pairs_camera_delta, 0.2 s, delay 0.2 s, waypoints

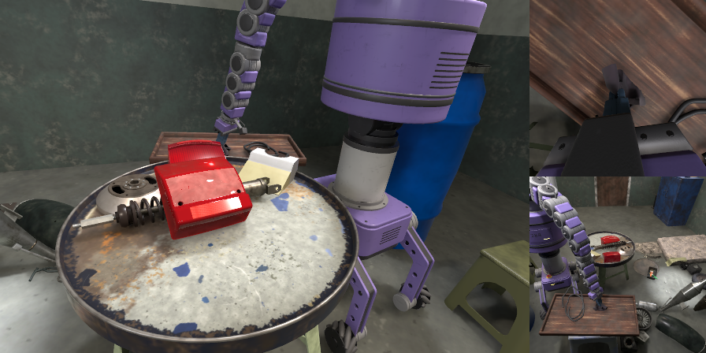R -188 -131 1209, -37 73 57, 51 -36 78, 3. Base. Camera 870, 8 -89 -46

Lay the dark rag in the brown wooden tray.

position x=-1 y=-1 z=+0 grip=+40 | base forward=+1 left=+0 turn_left=+0.0
